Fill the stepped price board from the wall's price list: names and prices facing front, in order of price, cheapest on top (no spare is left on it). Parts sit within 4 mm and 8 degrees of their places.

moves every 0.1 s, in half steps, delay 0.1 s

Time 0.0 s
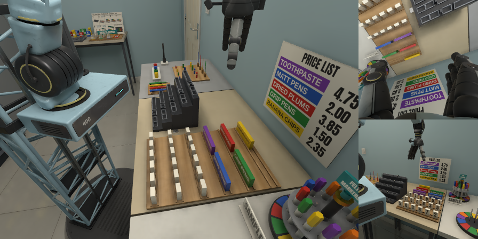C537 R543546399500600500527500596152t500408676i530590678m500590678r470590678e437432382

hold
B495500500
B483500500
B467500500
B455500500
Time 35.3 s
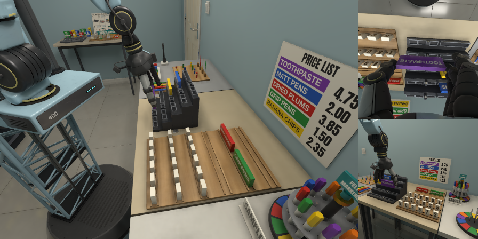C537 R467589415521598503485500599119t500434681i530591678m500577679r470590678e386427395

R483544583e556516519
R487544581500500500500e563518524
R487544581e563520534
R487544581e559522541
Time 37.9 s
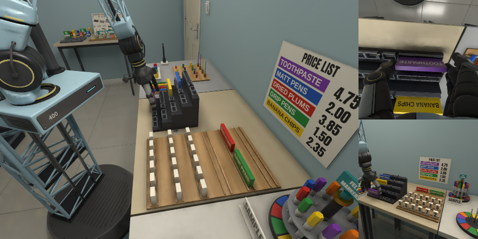C537 R460616450521598503483500599119t500434681i530591678m500577678r470590678e413440422

R503504500
hold
hold
R503492500
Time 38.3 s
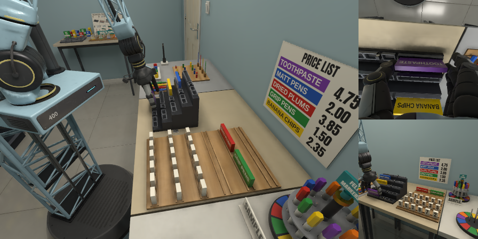C537 R460616450521598503483500599119t500435681i530591678m500577678r470590678e413440423

R501480498
R498470499
R496470499
R500478500
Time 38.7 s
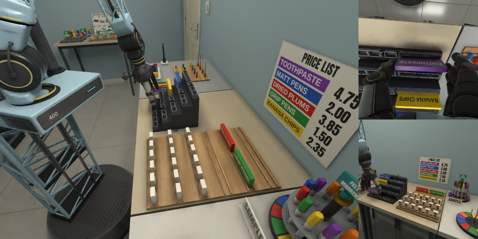C537 R460612450521598503483500599119t500435681i530591678m500577678r470590678e412438418

R500486500
hold
hold
hold
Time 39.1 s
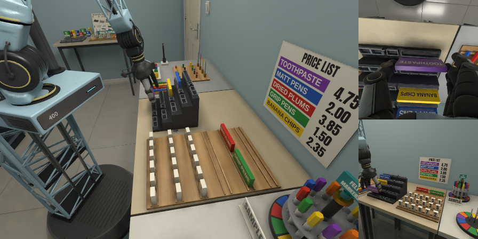C537 R460609450521598503483500599119t500435681i530591678m500577678r470590678e410436414

hold
hold
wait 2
R503500500499500507500
R506500499499500514500
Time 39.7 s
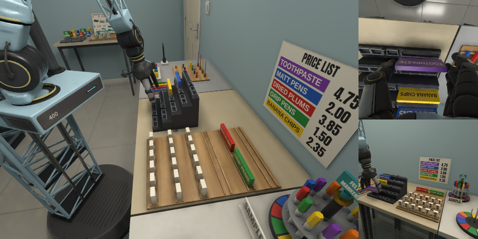C537 R460609450521598503483500599119t500435681i530591678m500577678r470590678e410436414

R507502498496500518500
R503504500498500519500e539516470
R500510503499502517500
R504516501499502514500
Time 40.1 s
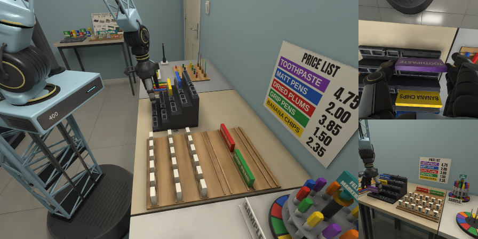C537 R460610450509600501483500599119t500435681i530591678m500577678r470590678e418439406

R504520501500500510500
R500522500
R498520499
R500516500
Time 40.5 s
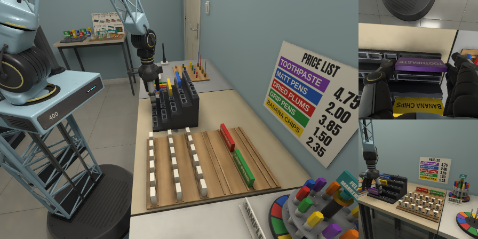C537 R461614450502600501484499599119t500435681i530591678m500577678r470590678e426443404

R500512500
R500512500
R500512500
R500510500
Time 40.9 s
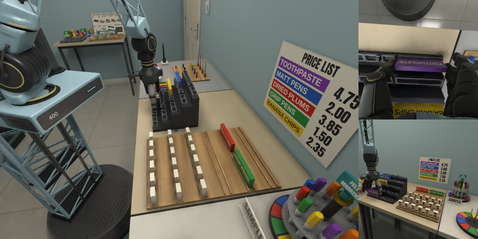C537 R461617450502600501484499599119t500435681i530591678m500577678r470590678e428445406

hold
hold
hold
Rt500491497i500529483m500499500r500530482
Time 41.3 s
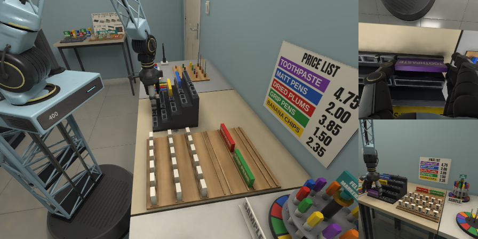C537 R461618450502600501484499599119t500435681i530591678m500577678r470590678e429446407

Rt500490497i500530482m500491502r500531481
Rt500496498i500518490m500484502r500518489
Rt500502500i500495503m500480503r500495503
Ri500492505m500481502r500492505
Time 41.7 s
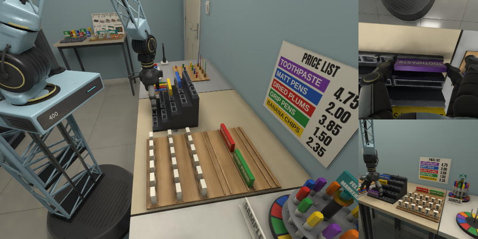C537 R461618451502600501484499599124t500428679i530617663m500575679r470617663e429446407

R499488494t500492497i500510492m500504499r500511492
R501472493t500490497r500513491
R500444490t500490497m500506499r500512491
R501422486500500497500t500496498r500504496
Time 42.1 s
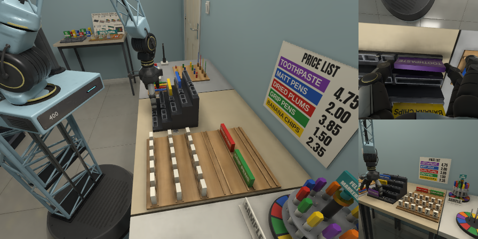C537 R461616450502600501484499599128t500424677i530620661m500576678r470621661e427444405

R504416462t500499499m500502499e413452462
R506426437500500497500m500499500e407456473
R512448413r500504496e421466471
R518470400501502498500e446478465
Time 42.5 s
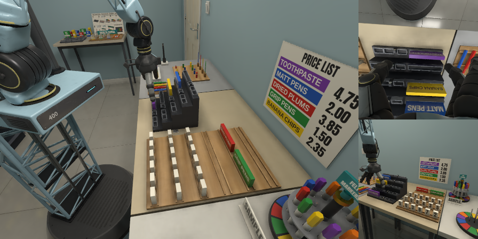C537 R462599442504600501484500599135t500421676i530624657m500579678r470621660e409434398

R518488392500502497500r500505496e465488463
R516496391500500497500m500499500r500505496e477492464
R516498391501500496500r500503497e481494465
R518500390e487498465
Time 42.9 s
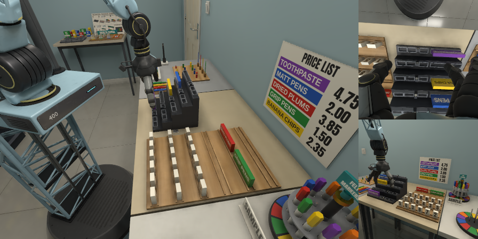C537 R466595420506600502484499599134t500421676i530624657m500578678r470624657e400431390

R525502393498500496500e497502462
R536504396498500496500r500503497e506506459
R548504403498502496500
R560506410498502496500
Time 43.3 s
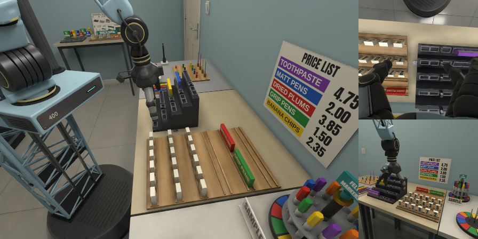C537 R471595396509600503484499599134t500421676i530624657m500577678r470622659e399432381

R571506419498500496500
R581508426499500494500
R587508434
R591508439499500494500
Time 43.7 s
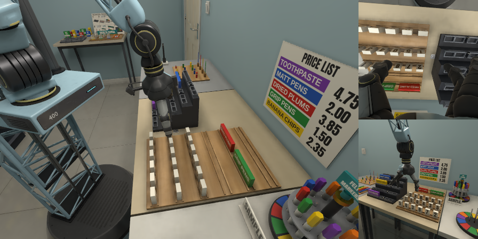C537 R486597378512599503484499599134t500420676i530624657m500577678r470622659e407436370

R594510444
R596510448499500494500
R598510449499502494500
R596510448499502494500
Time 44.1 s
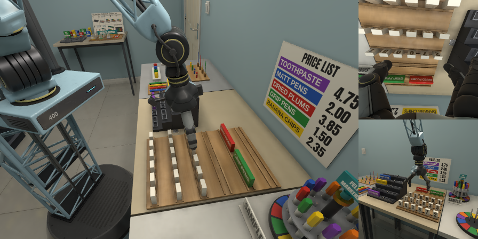C537 R507599365514599503484499599134t500420676i530624657m500577678r470622659e419444360

R596510448499500494500
R596512448499500494500
R597514451499500494500
R595518453501500493500
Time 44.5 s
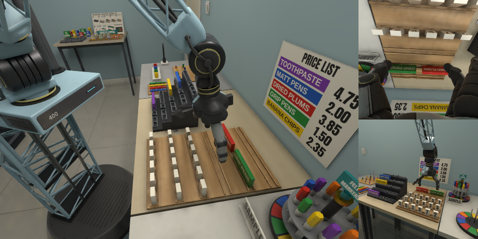C537 R528601354517599503485499599134t500420676i530624657m500577678r470622659e430455352

R586524455
R572528460
R547528476
R524524488
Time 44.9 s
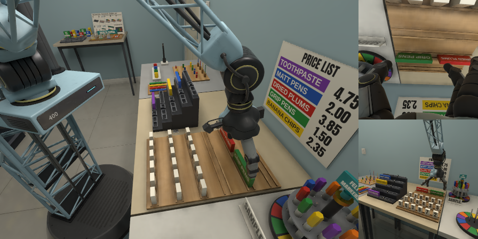C537 R546606344519598504484499599134t500420676i530624657m500577678r470622659e441467345

R508512496
R502504501500500497500
hold
hold
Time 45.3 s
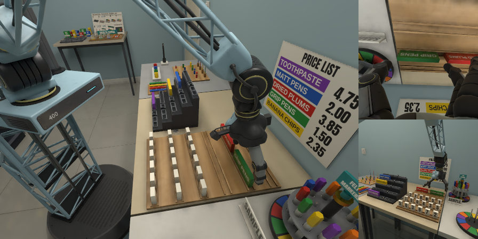C537 R549610342520598504485499599134t500420676i530624657m500577678r470622659e444471344

hold
hold
R500500500
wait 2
R497512498
R496524495
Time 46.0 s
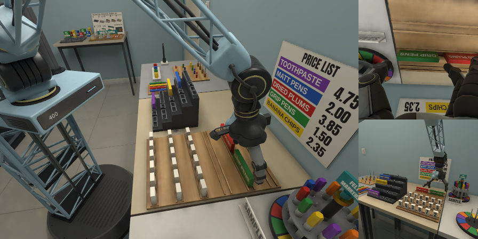C537 R549610342520598504485500599134t500420676i530624657m500577678r470622659e444471344

R498532496498502499500
R501530498
R499522502500500500500
R498514499
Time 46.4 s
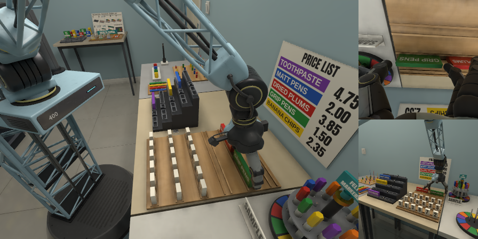C537 R549616342521598503485500599134t500420676i530624657m500577678r470622659e446473343

hold
R500502500
hold
R500500500
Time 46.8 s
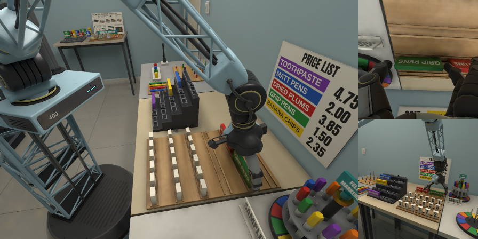C537 R549618341521598503485500599134t500420676i530624657m500577678r470622659e447474343

Rt500502500m500498500r500502498
Rt500505500m500494500
hold
Rt500504500m500494500
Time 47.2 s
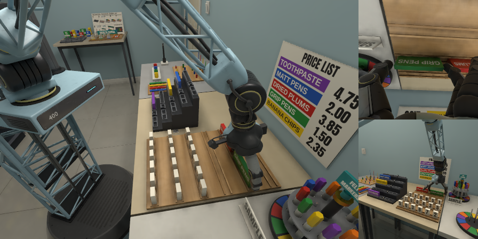C537 R549618342521598503485500599128t500423676i530624657m500574678r470622660e447474343

Rm500494500
Rt500502500m500494500
Rt500500501m500496501
Rt500505502i500496503m500490502r500501499
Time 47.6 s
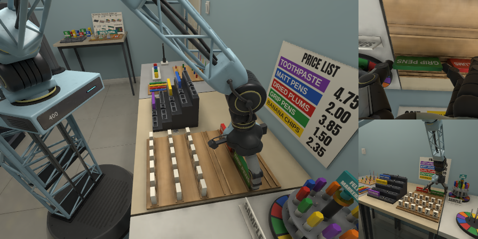C537 R549618342521598503485500599122t500425676i530624657m500569678r470621660e447474343

Rt500510502i500493506m500483502r500497503
Rt500513502i500492506m500481501r500493506
R500498500t500514501i500492506m500480500r500492506
R500486500t500514501i500492506r500492506
R499470502i500492505r500493505
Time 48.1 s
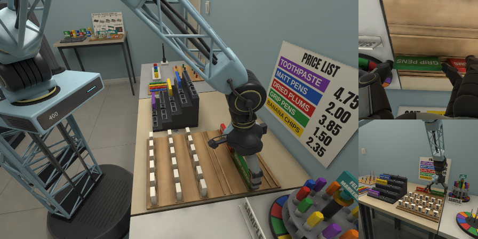C537 R549617342521598503485500599118t500426676i530615665m500568678r470614666e447474343

R492444514i500492505r500493504
R481422528i500492505
R469414547i500492505m500479501r500496502
R460422560i500492505r500494503
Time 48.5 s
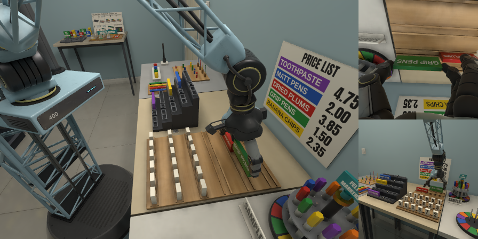C537 R546604346521598503485500599118t500427676i530606671m500568678r470606671e441467346

R455434571i500492504r500493504
R450440577
R446444579i500496502r500495503
R446446579
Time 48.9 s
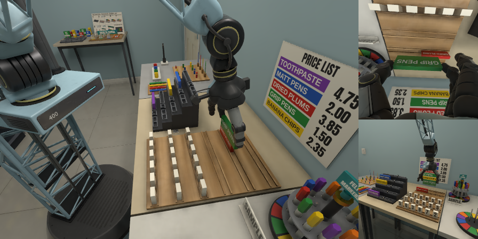C537 R536590361521598503485500599118t500427676i530597675m500568678r470599675e430453355

R447448581
R448450583
R450454587
R453458590
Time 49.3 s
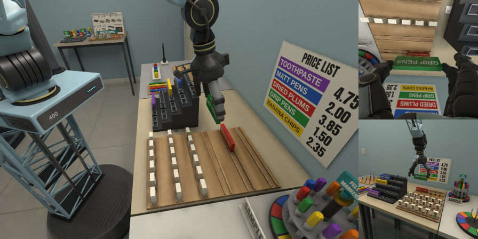C537 R524579379521598503485500599118t500426676i530596676m500568678r470597676e419442367

R458464596
R464472599
R468482602
R473488606
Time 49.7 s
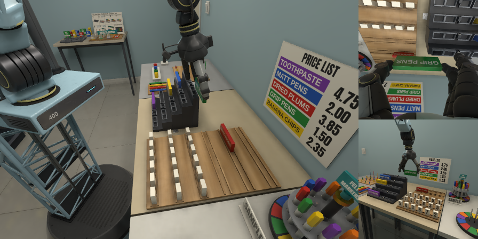C537 R516572400521598503485500599118t500426676i530596676m500568678r470597676e410436377

R478496607
R480502606
R482504608
R484504609
